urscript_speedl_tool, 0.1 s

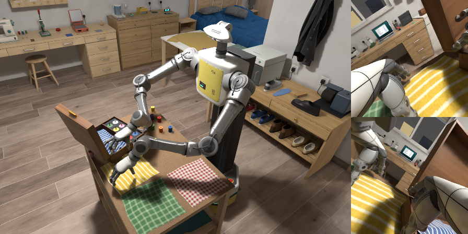R -306 983 986, -20 96 -22, -78 -29 -55, 90, tips 9 -7 134, 26 112 135, 2 87 134, -20 156 105. L -263 1012 826, -7 99 8, 83 2 55, 101, tips 9 8 134, 25 -110 136, 6 -110 135, -11 -110 131. Base. Camera 1054, 1 59 81, 100 -2 0

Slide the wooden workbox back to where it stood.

speedl(in_tool([0.000, -0.014, -0.010, 0.00, 0.00, 0.00]), a=5) # right
rq_move(34) # right
set_thumb([0.000, 0.000, 0.000]) # right
set_index([0.013, 0.011, 0.003]) # right
set_middle([0.000, 0.000, 0.000]) # right
set_ring([0.000, 0.000, 0.000]) # right
speedl(in_tool([0.000, 0.000, 0.000, 0.00, 0.00, 0.00]), a=5) # left
rq_move(7) # left
set_thumb([0.000, 0.000, 0.000]) # left
set_index([0.000, 0.000, 0.000]) # left
set_middle([0.000, 0.000, 0.000]) # left
set_ring([0.000, 0.000, 0.000]) # left
set_base([0.000, 0.000, 0.00])
